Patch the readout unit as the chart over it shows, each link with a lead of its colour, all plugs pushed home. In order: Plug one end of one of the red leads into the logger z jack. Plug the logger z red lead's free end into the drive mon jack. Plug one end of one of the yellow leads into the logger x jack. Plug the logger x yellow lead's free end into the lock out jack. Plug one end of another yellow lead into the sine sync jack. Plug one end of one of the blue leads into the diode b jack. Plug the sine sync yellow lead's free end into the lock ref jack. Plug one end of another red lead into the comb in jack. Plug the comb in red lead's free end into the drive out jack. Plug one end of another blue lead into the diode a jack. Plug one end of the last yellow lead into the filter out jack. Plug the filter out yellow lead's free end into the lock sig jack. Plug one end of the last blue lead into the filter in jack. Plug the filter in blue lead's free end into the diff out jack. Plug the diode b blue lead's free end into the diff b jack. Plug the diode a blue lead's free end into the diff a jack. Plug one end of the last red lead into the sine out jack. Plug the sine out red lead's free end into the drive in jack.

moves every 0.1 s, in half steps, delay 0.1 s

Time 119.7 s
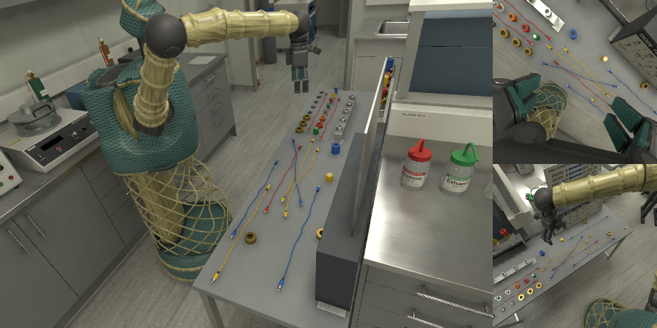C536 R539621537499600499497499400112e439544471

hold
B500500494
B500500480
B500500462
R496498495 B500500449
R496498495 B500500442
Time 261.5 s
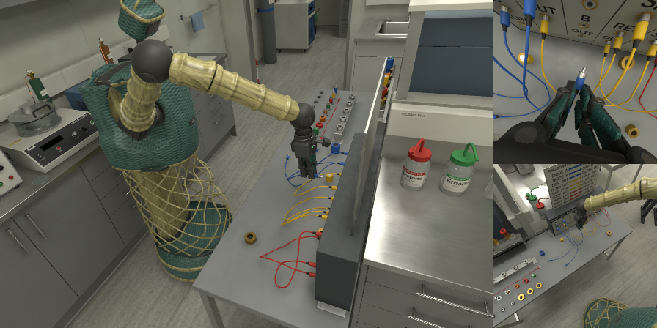C536 R538679470508600496452500412012e431558458

R532588488499492498500e548556492
R529566487499496498500e539546496
R524544489
R513520495
hold
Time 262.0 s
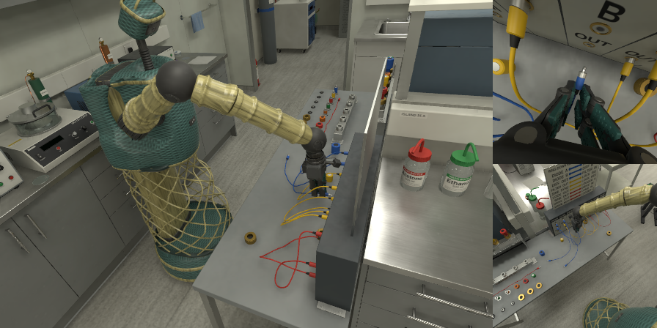C536 R546699467509600496459500409012e443572456

hold
hold
hold
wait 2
R498498501
hold
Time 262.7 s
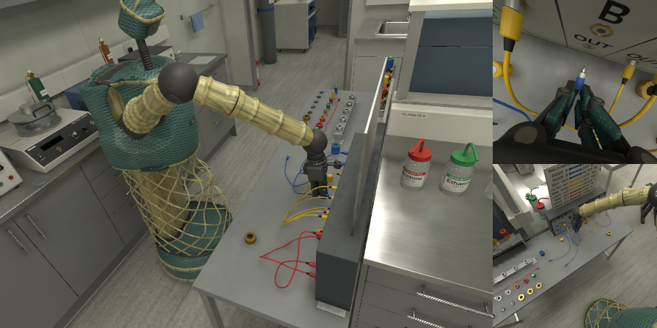C536 R547700467509600496459500409012e444572456

hold
hold
R515500499
R530500495
R531502492
R525502493499500498500
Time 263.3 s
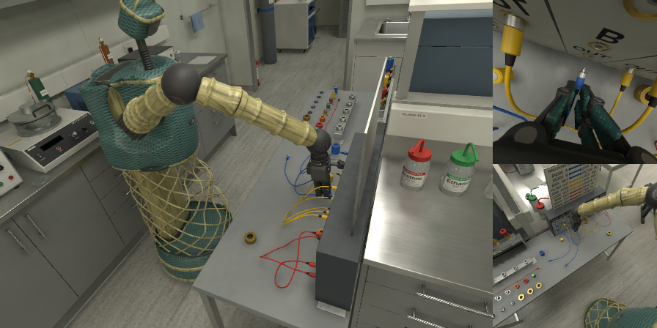C536 R551700466509600496459500409012e445574457

R517498494
R511496496
R510496498
R509494496
R511492496
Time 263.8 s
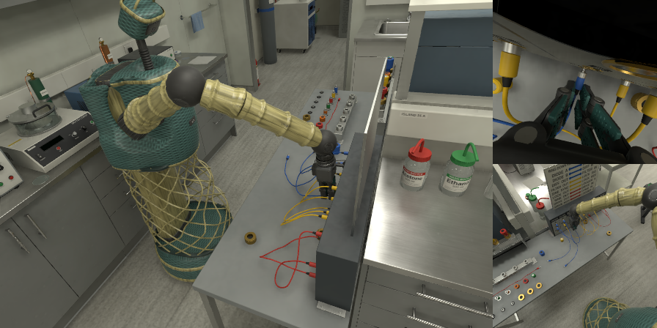C536 R555700464509600496459500409012e448576457

R515494494
R519494493
R521496492
hold
hold
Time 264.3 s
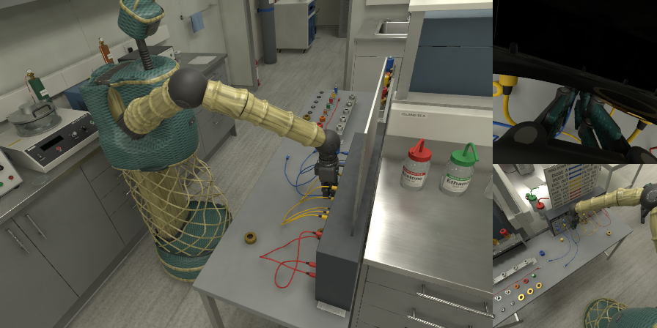C536 R556700464508600497459500409012e449578457

R506498498
R496498501e490492495
hold
R496496501
R497496503
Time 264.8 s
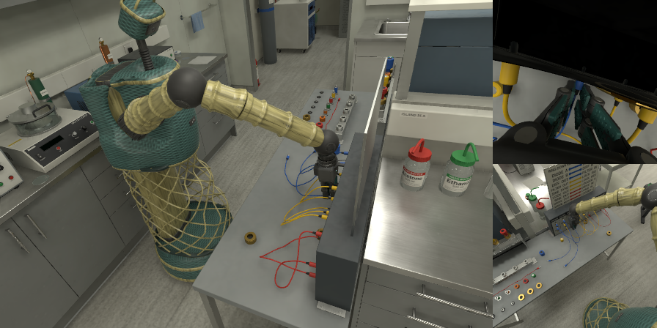C536 R556700464509599496459500409012e448577457

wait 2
R503494501
R507494497
R511494496
R515494494
hold
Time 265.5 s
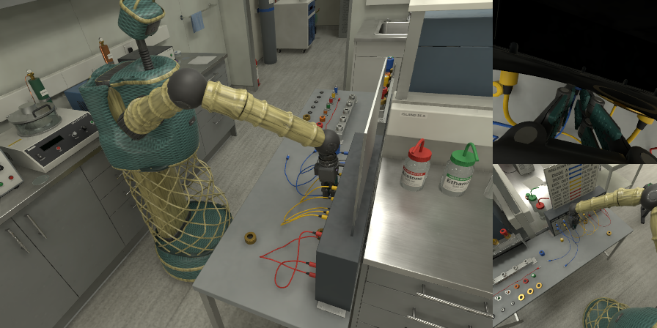C536 R556700464508600497459500409012e449578457

hold
hold
hold
hold
R506496498
R496496501
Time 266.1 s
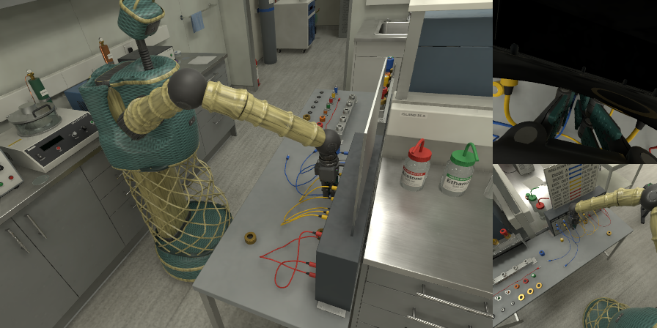C536 R556699463508600497459500409012e449578457

hold
R497496503
R497496503
hold
R497496503500500500511
R499496503
